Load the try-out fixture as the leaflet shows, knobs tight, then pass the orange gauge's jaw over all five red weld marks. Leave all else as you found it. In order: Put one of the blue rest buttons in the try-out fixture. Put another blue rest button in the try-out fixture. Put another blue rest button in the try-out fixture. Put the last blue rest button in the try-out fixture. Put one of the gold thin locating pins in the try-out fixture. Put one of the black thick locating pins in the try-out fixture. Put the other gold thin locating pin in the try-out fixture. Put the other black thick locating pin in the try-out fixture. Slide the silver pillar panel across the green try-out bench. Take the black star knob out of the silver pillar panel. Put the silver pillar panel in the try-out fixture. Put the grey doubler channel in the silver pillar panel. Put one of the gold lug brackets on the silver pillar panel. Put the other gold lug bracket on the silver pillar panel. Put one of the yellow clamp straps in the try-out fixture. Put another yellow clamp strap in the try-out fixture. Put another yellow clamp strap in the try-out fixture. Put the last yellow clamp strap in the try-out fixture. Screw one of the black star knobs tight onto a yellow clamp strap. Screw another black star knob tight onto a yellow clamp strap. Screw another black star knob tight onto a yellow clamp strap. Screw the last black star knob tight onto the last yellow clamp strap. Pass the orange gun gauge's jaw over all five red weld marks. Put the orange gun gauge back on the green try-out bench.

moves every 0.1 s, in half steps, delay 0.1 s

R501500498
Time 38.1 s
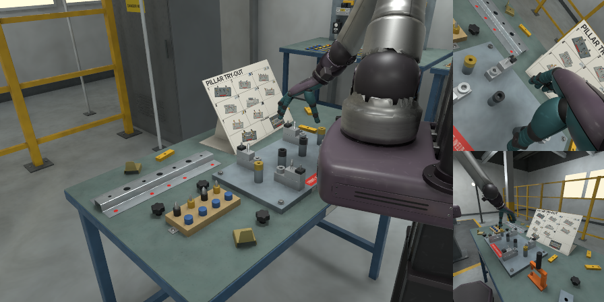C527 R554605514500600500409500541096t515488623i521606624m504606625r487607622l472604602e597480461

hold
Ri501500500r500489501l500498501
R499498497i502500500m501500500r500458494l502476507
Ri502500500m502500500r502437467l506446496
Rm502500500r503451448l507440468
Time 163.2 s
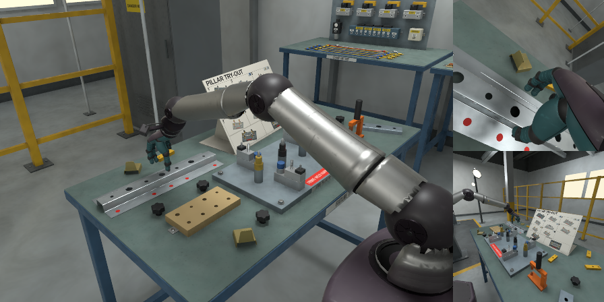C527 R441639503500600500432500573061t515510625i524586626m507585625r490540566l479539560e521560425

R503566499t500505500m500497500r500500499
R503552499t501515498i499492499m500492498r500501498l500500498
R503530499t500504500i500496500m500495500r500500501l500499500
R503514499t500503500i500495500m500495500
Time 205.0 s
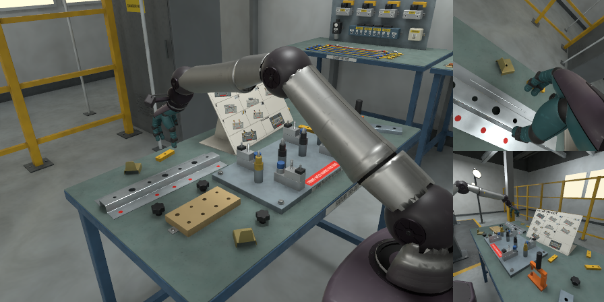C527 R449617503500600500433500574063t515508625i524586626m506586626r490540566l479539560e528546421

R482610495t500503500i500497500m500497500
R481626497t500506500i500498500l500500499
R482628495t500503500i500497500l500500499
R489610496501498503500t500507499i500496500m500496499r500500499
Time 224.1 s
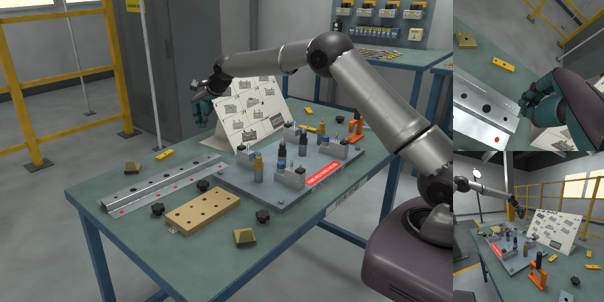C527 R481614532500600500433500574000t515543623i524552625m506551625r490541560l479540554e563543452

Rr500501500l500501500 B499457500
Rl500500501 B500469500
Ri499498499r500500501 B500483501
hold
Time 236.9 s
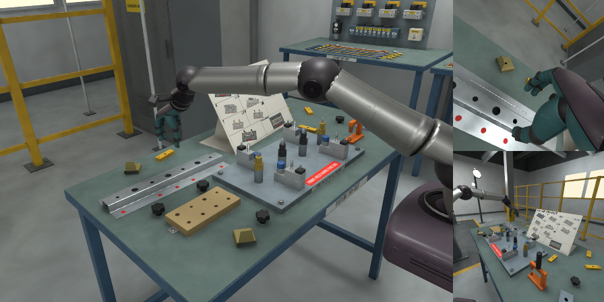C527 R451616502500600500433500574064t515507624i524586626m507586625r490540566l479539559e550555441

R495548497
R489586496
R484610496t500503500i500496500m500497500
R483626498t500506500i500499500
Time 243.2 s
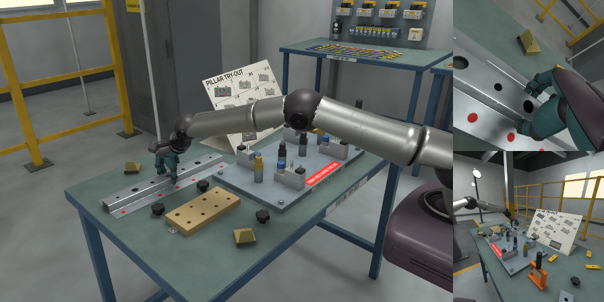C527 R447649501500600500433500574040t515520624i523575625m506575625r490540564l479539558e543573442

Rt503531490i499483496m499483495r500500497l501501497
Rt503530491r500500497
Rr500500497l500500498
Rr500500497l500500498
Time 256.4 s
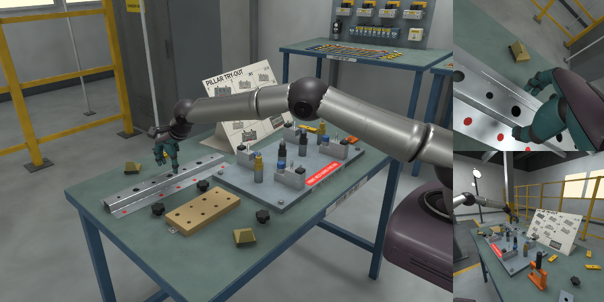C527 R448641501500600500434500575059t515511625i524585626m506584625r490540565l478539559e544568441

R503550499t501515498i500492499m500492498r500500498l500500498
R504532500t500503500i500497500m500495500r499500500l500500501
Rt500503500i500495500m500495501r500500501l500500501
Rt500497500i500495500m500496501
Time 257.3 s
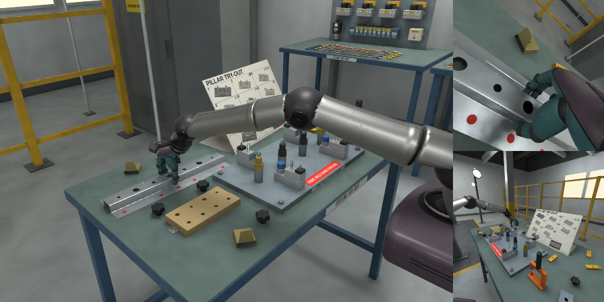C527 R448649501500600500434500576042t515518624i524574625m506575625r490540565l479539559e543571441

Rt502530492i498484497m499485495l501500497
Rt502530492i498483496m499484495r500500497
Rr500500497l501501498
Rr500500497l500500498
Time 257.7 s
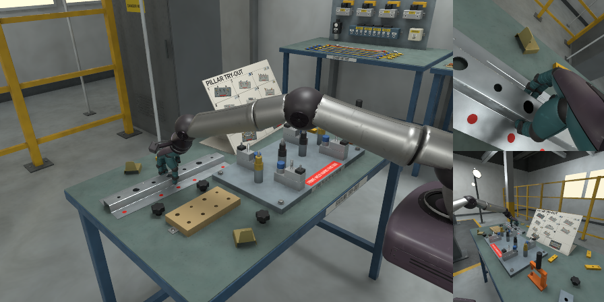C527 R448649501500600500434500576040t515519624i523574625m506574625r490540561l479540556e543571441

Rr500500497l500500498
hold
R503496499r500501497l500501498
R504488497
R505464498
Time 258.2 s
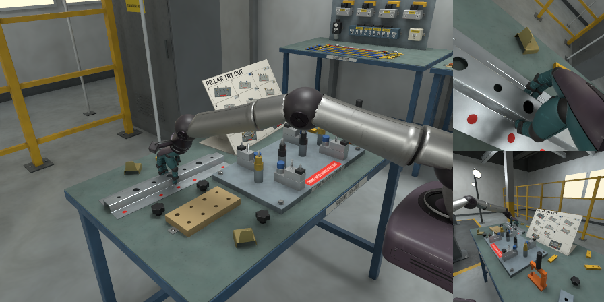C527 R448649501500600500434500576040t515519624i523574625m506574625r491541558l479540553e543571441

R505434498t503530491r499501499l500501498
R508392502
R512360502
R523360504t502517494i500490498m500490498r500501499
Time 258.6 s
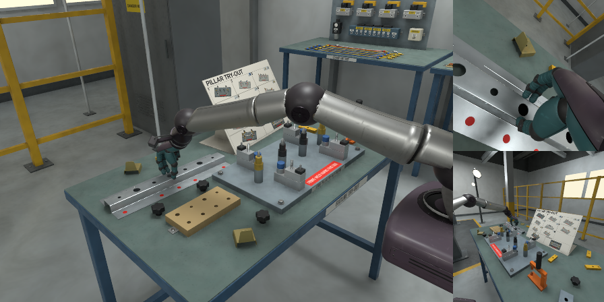C527 R448639501499600501434499575003t517542618i522560622m506561621r490542557l478541551e545564441

R528364504t500507498i500494499m500493499
R529386505t497485508i502505504m501504505r500498510l501498509
R524426502t497486508i501504503m501504505
Rt498490506i501502502m500502504
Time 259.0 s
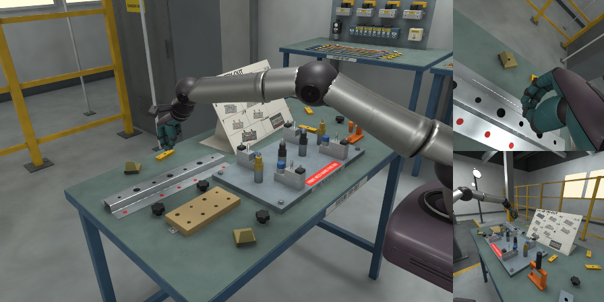C527 R452619502500600500434499576002t516541621i523560624m506558623r490540562l479540556e550554440

Rt500501502i500497501m500497501l500500502
Rt500505500i500496500m500495500
Rt500505500i500495500m500495500
Rt500489500i500508500m500511500
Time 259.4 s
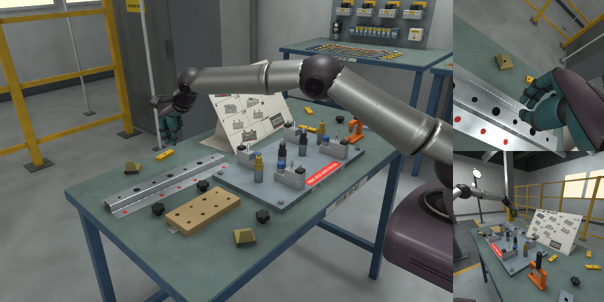C527 R453616502500600500434500576003t515539624i524558625m506555625r490540566l479539560e550553440

Rt500475500i500522500m500519500
Rt500470500i500528500m500525500
Rm500519500
Rm500513500
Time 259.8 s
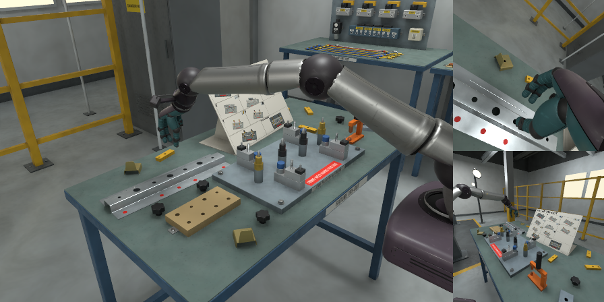C527 R453616502500600500434500576050t515514625i524581626m506577626r490540566l479539560e550553440

hold
R503498499
Rt500499500
hold
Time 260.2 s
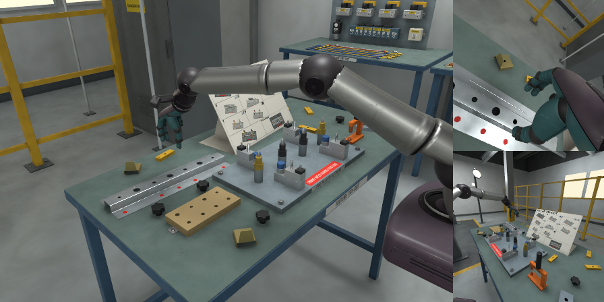C527 R453617502500600500434500576064t515507625i524586626m506586626r490540566l479539560e550553440

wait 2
R500520500
R495546497
R489582496
R485608494t500504500i500497500m500497500
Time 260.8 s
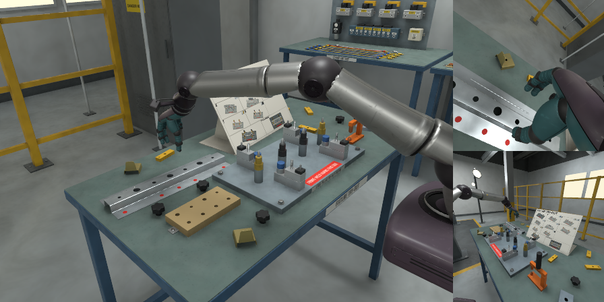C527 R452622502500600500435500576064t515507625i524586626m506586626r490540566l479539560e549556440

R483624493t501506500i500498500r500500499l500500499
R485626494t500503500i500497500r501500500l500499500
R489608496t500507500i500496500m500496500r500500499l500500499
R495586497t500504500m500495500r500500501l501500500
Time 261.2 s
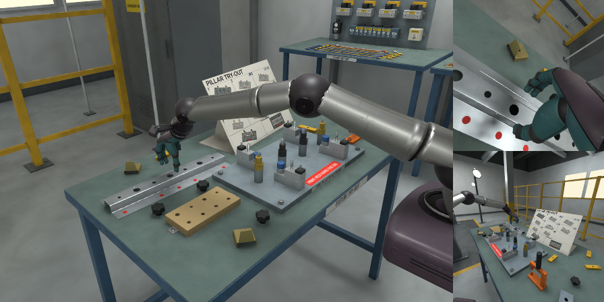C527 R449642501500600500434500575055t515512625i524582626m506582626r490540566l479539559e544566441

R501556498i500495500m500495500
R503532499t500504500i500495500m500494500l500500501
Ri500495500m500494500
Rt500504500i500494500m500494500
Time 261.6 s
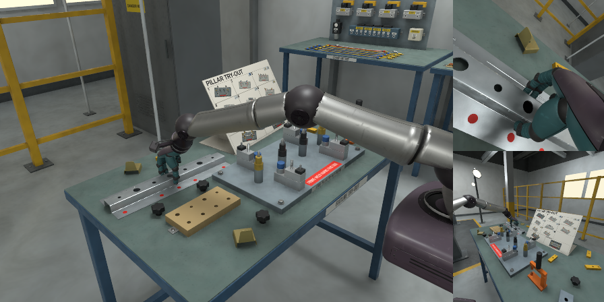C527 R448649501500600500434500576044t515517625i524577626m506576626r490540567l479539560e543570441

Rt500499500i500494500m500500499
Rt501511498i499495499m500494498r500500498l500500499
Rt502523495i499490498m499489497r500500497l501500497
Rt503532490i498485496m499484495r500500497
Rt502531491r500500497l501501497
Rt503531491i499483496m500483495r500500497l501500497
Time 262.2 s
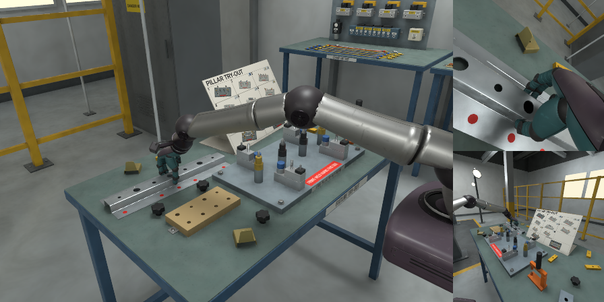C527 R448649501500600500434500575040t515520624i523574625m506575625r490540564l479539557e543570441

Rr500500497l500500498
Rr500500497l500500498
hold
Rr500501497l500501498
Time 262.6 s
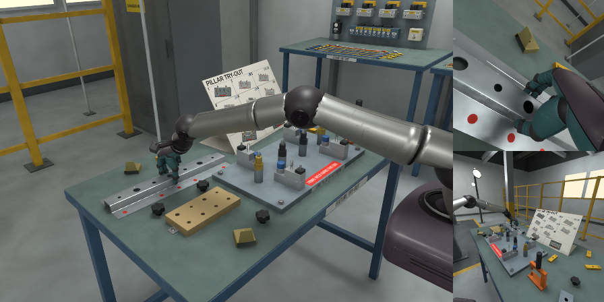C527 R448649501500600500435500576040t515519624i524574625m507574625r490540559l479540554e543570441

hold
R503496499
R503488499r500501498l500501498
R504462500
R504430500
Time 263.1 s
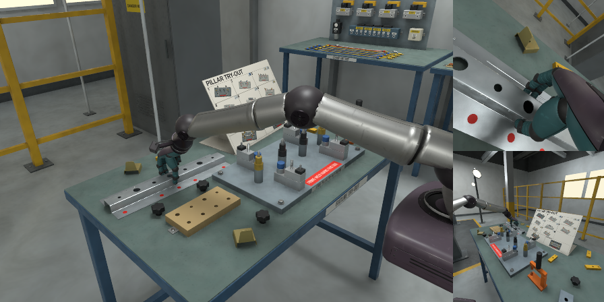C527 R448649501500600500435500576040t516519624i524574625m507574625r490541556l478541551e543570441

R509386500r499502499
R515350501
R526352503t501516494i499490498m499490497
R533356507t500507498i499493499m500493499
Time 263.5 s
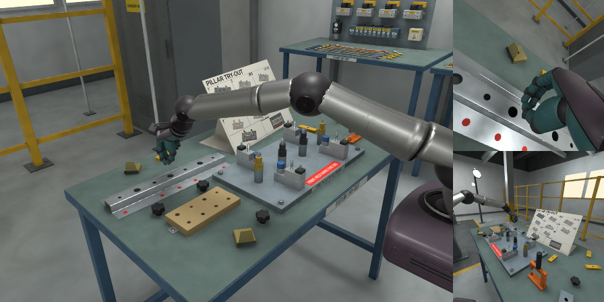C527 R450630501499600501435499576000t518549616i523558622m506557620r490543556l478541551e547559440

R536378506498498499500t497484508i501504503m500504505r500497510l501498509
R529420502t498485508i501503503m501504505
Rt498490506i501501502m500502504
Rt500501502i500497501m500497501l500500502
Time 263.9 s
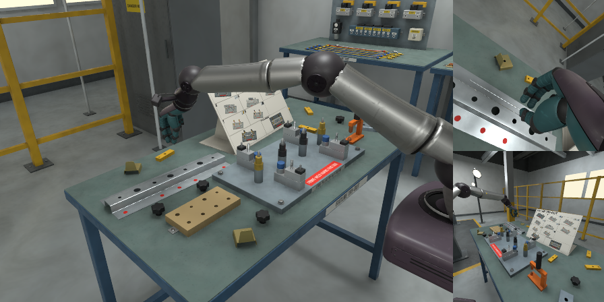C527 R454614502500600500434500575009t515535624i524560625m506559625r490540565l479539559e551551440

Rt500505500i500495500m500495500
Rt500506500i500494500m500495500
R501506498t500489500i500508500m500510500
R496528498t500475500i500519500m500523500
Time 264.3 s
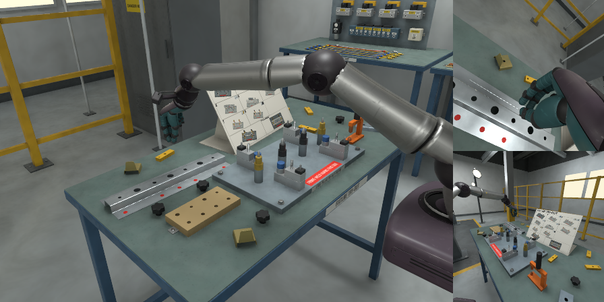C527 R454614502500600500434500575003t515539625i524557626m506556625r490540566l479539560e552551440

R489558496t500471500i500525500m500529500
R481590497t500478500i500519500m500521500
R478606495i500513500
R478602495
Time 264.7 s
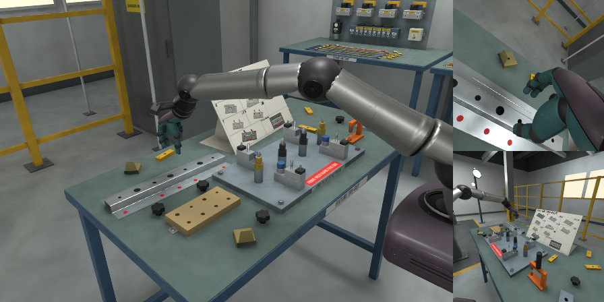C527 R451626501500600500434500575060t515509625i524583626m506585626r490540566l479539560e548557440

R484582496
R490550497
hold
R501506498
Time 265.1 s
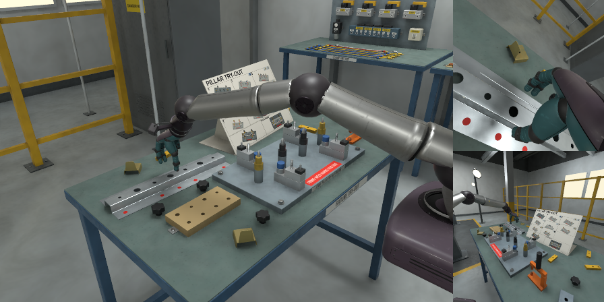C527 R449636501500600500434500575064t515507625i524586626m506586625r490540566l479539560e545564441

hold
hold
R503522499t500503500i500497500m500497500
R503546499
R504566500
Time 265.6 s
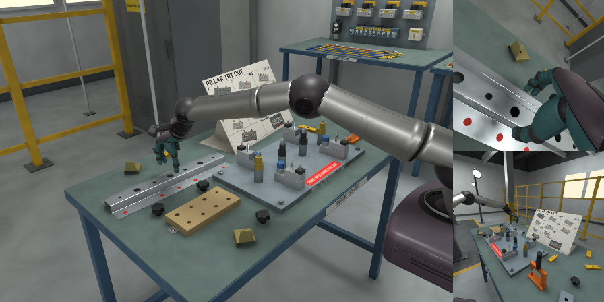C527 R449638501500600500434500575061t515508625i524585626m506584625r490540566l479539560e545565441

R504568500t500504499m500497499l500500499
R504552500t500502500i500497500m500495500l501500500
R503530499t500503500m500495500
Rt500504500i500496499m500495500
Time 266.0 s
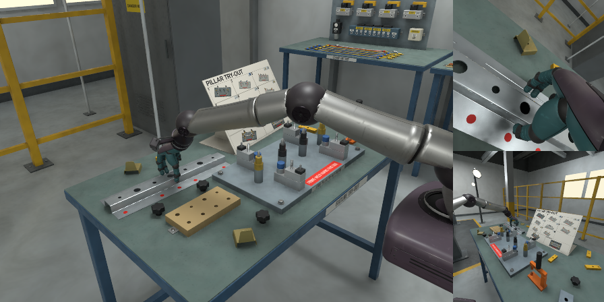C527 R449648501500600500434500575054t515512625i524582626m506580625r490540566l479539559e543569441

R503502499i500495500m500495500
Rt500504500i500495500m500495500
Rt500504500i500495500m500501500
Rt500504500i500494500m500501500
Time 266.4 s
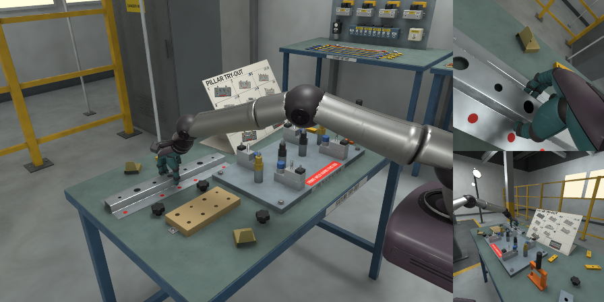C527 R449649501500600500434500575045t515516625i524576626m506576626r490540566l479539560e543570441

Rt499500500i500499500
Rt500511498i499493499m500493499r500500499l500500499
Rt502523494i499487497m500487496r500500497l500500497
Rt503531491i498483496m499484495
Ri498483496r500500497l501500497
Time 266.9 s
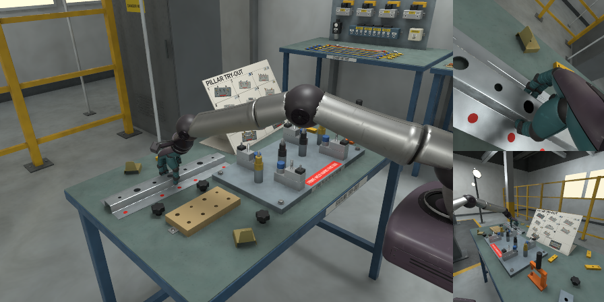C527 R449649501500600500434500575040t515520624i524575625m506575625r490540563l479539557e543570441

Rt503531491i498482496m499484495r500500497
Rl501501498
Rr500500497l500500498
R503494499
R503488499r500501497l500500498
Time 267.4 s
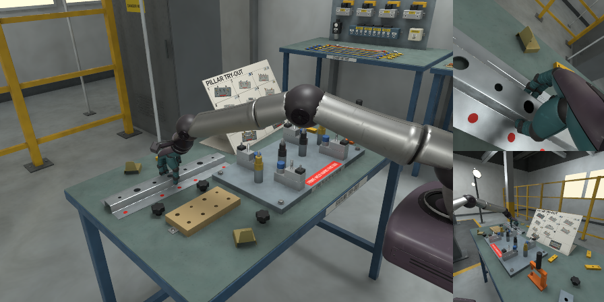C527 R449649501500600500434500575040t515520624i524575625m506575625r490540560l479540554e543570441

R504462500
R504428500
R508378502r500501499l500501499
R513338501
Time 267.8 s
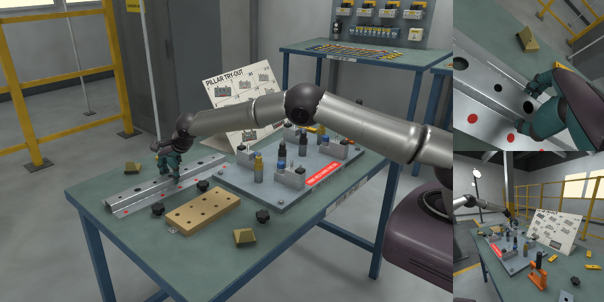C527 R449644501500600500434500575027t516527623i523569625m506569624r490541557l479540553e545565441

R526344503t501515495i499490498m500490498r500501499l500501499
R534354505i500493499m500493500r500501499l500501499
R538388505t497485508i502504503m501504505r500499509l501498508
R530430503t498486507i501502502m501504505
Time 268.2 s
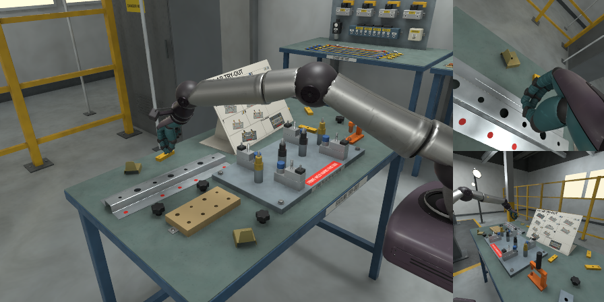C527 R452620501500600500434500575000t517549617i523557623m506555621r490542557l478541552e550553440

Rt498491506i501501502m501501504
Rt499501502i500497501m500497501l500500502
Rt500504500i500496500m500495500
R503498499t500502500i500498500m500499500
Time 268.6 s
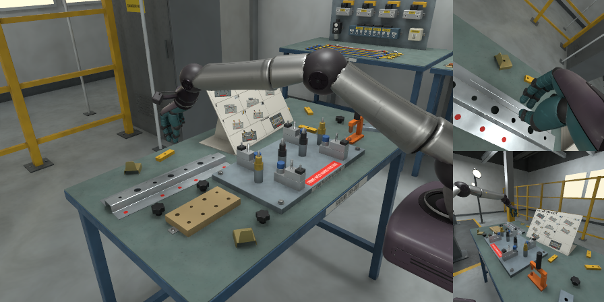C527 R454614502500600500434500575004t515538625i524558626m507557626r490540566l479539560e552550440

R501514498t500484500i500513500m500515500
R495538497t500473500i500521500m500527500
R486572497t500471500i500526500
R477600496m500516499
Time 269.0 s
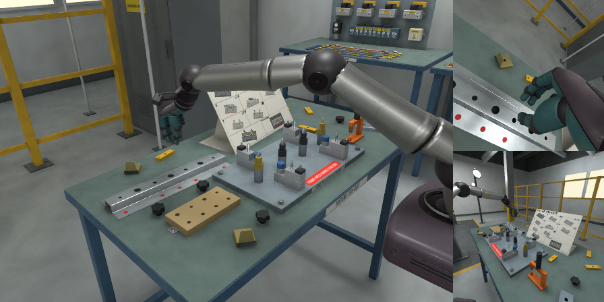C527 R454617502500600500434500575039t515520625i524573626m507575626r490540566l479539560e551552440

R477608496
R480600496
R487568495
R493538496i500501500
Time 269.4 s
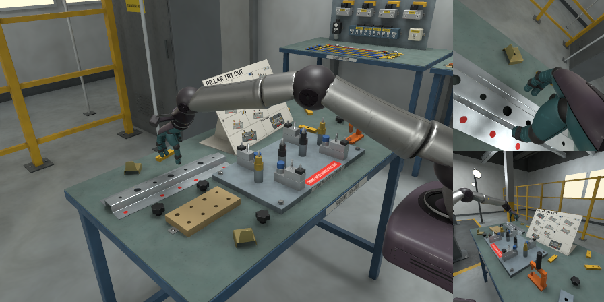C527 R450633501500600500434500575063t515507625i524585626m507586625r490540566l479539560e546562441

hold
hold
hold
hold
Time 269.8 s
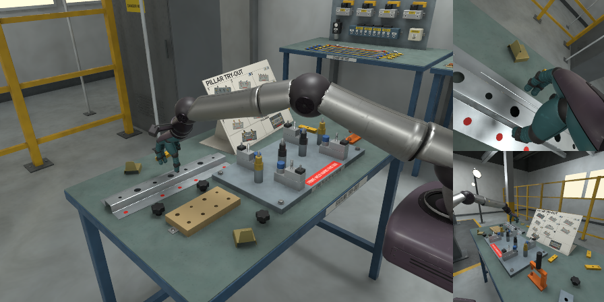C527 R449637501500600500434500575064t515507625i524586626m507586625r490540566l479539560e545563441

R504522500500502500500t500501500i500499500m500498501
R504546500t500502500m500499500
R503566499t501512500i499495500m499494500r500500498l500501498
R502566501t500503500i500496500m500495500r500500501l500501500
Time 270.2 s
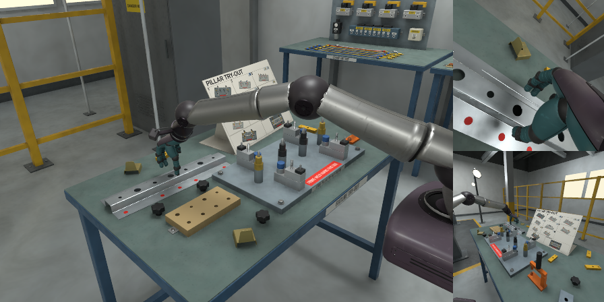C527 R449642501500600500434500576058t515511625i524584626m506584625r490540565l479539559e544566441

R502550501t500503500i500496500m500495500r500500501
R504530502t500503500i500496500m500495500l500500501
Rt500503500i500495500m500495500
Rt500503500i500495500m500495500
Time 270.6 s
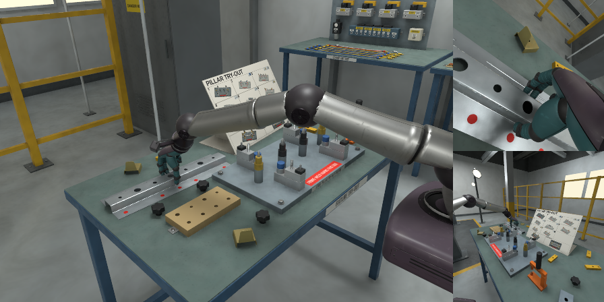C527 R449649501500600500435500576047t515516625i524579626m506577625r490540566l479540560e543570441

Rt500504500i500494500m500495500
Rt500505500i500494500m500501500
Rt500502499i500498499m500499499
Rt501514497i499493498m500493498r500500498l500500498
Rt501525494i499488497m499486496r500500497
Rt502531491i498484496m499484495l501500497
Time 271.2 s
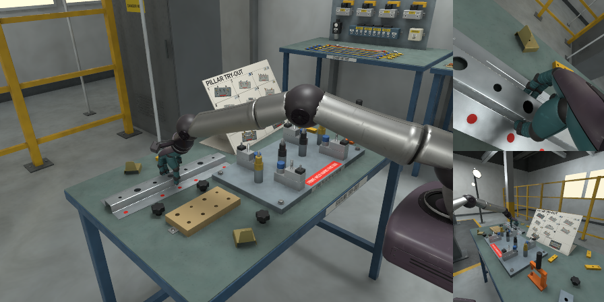C527 R449649501500600500435500576041t515518624i524575625m507575625r490540565l478540559e543570441

Rr500500497
Rt503531491i499483497m500484495r500500497l501501498
Rr500500497l500500498
R503498499r500500497l500500498
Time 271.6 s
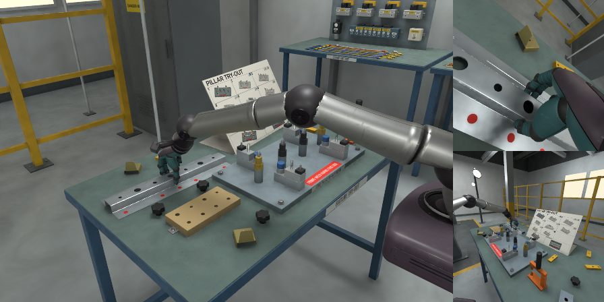C527 R449649501500600500435500576040t516519624i524574625m507574625r490540561l479540555e543570441

hold
Rt502531491i498484496r500501497l500501498
hold
R502498496
Rr499501498l500501498
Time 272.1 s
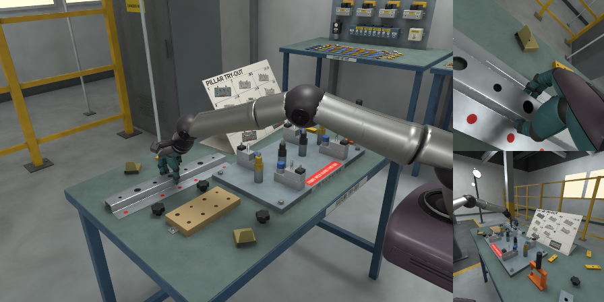C527 R449649501500600500435500576040t515519624i524574625m507574625r490542557l478541552e543570441

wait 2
R502496496r500502499
R502488496
R504462497
R504428497
R506378501
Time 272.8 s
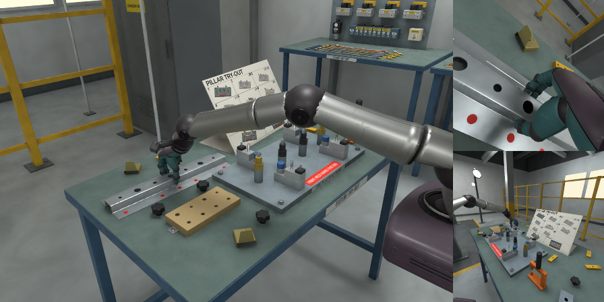C527 R449649500501600499435501576040t515519624i524574625m507574625r490543555l478542551e544568440

R514340503
R527346506500500500500t501515495i499490498m499491498
R533356507i499492499m500493500
R536390506t498484508i501504503m500504505r500497511l501497509
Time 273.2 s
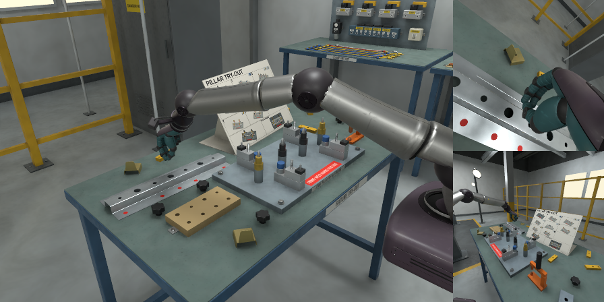C527 R451625501500600500435500576000t517549617i522558622m506556620r490543555l478542551e549556440

R529432502t498486508i501503503m501504505
Rt498490506i501501502m500501504
R509490500t500501502i501497501m500497501r500500502
Rt500506500i500495500m500495500
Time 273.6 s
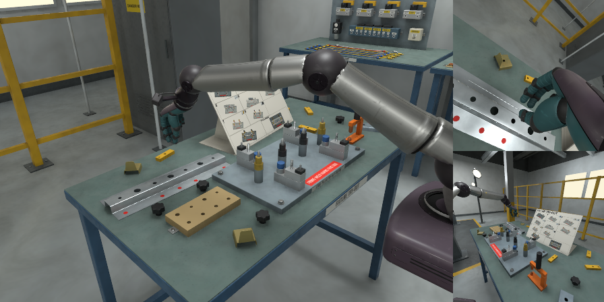C527 R454615502500600500434500576008t515536625i523560625m506558626r490540566l479539560e552550439

Rt500506500i500494500m500494500
R503504499t500491500i500507500m500508500
R496526498t500478499i500522500m500519499
R489554496t501472500i501528500m500526500
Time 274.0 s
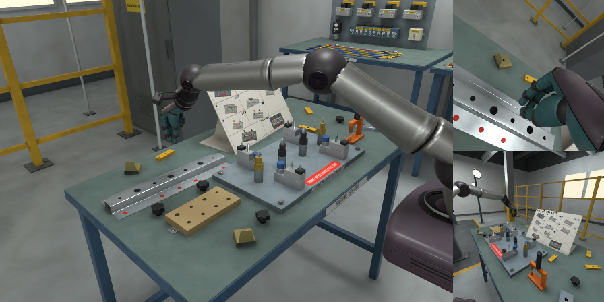C527 R454615502500600500434500576008t515536625i524560626m506559625r490540566l479539560e552550439

R481586494t500476499i500521499m500519500
R477604492i500511499m500514500
R477602492
R483584493
